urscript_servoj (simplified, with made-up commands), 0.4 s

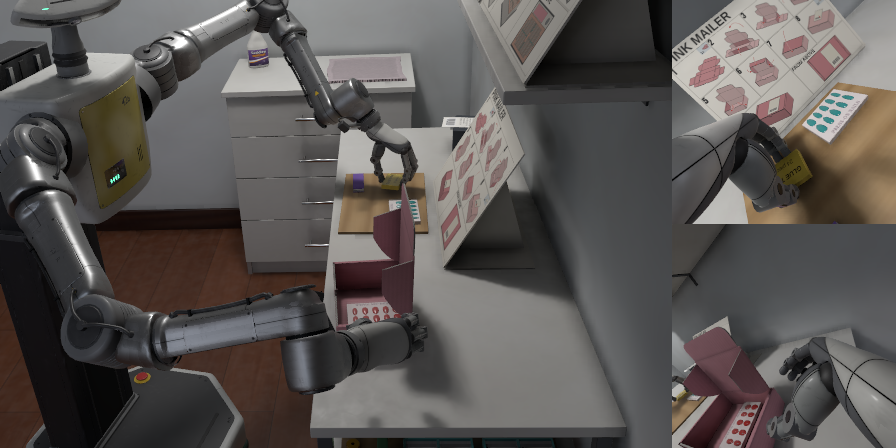R joints 44 45 -11 66 107 -73 10, 739 -298 926, -24 85 -47, 96 28 0, 64, tips 12 11 134, 25 91 135, 6 91 135, -11 91 132. L joints 85 86 -120 114 32 -27 84, 618 422 841, 0 0 -100, -100 6 0, 40, tips 14 -22 134, 25 -77 135, 7 -78 135, -11 -77 131. Torso joints 653. Base. Camera 950 -1261 1659, -24 84 -48, 97 25 -5
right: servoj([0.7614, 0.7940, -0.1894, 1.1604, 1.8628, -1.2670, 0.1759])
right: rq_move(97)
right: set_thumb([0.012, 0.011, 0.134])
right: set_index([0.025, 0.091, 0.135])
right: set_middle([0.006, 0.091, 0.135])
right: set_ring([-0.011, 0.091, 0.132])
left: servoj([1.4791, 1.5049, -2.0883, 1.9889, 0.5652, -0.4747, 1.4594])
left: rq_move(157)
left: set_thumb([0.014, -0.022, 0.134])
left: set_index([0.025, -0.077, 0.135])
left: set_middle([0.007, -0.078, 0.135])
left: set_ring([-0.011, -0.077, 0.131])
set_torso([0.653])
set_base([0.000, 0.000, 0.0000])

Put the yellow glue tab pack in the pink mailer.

right: servoj([0.7626, 0.7931, -0.1898, 1.1575, 1.8625, -1.2675, 0.1746])
right: rq_move(96)
right: set_thumb([0.012, 0.010, 0.134])
right: set_middle([0.006, 0.092, 0.135])
right: set_ring([-0.011, 0.092, 0.132])
left: servoj([1.7179, 1.5655, -2.1336, 2.1120, 0.8554, -0.5490, 1.2104])
left: rq_move(194)
left: set_thumb([0.015, -0.040, 0.130])
left: set_index([0.024, -0.068, 0.133])
left: set_middle([0.007, -0.072, 0.133])
left: set_ring([-0.011, -0.075, 0.131])
set_base([0.000, 0.000, -0.0003])
